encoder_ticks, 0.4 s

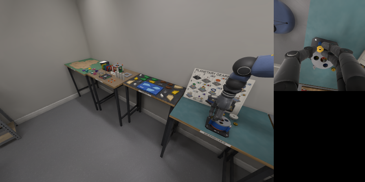R joints 0 111 -9 123 -71 13 162, 490 -620 97, -1 0 -100, 78 -62 -1, 13, tips 0 -19 177, 15 16 177, -15 16 178. Torso joints 580. Base. Camera 139 -25 615, 82 -15 -56, -18 -98 -1
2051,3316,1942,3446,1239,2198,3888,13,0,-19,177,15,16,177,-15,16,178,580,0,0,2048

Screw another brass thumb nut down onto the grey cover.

2038,3351,1921,3446,1288,2210,3467,22,0,-23,177,15,20,178,-15,22,178,579,0,0,2048
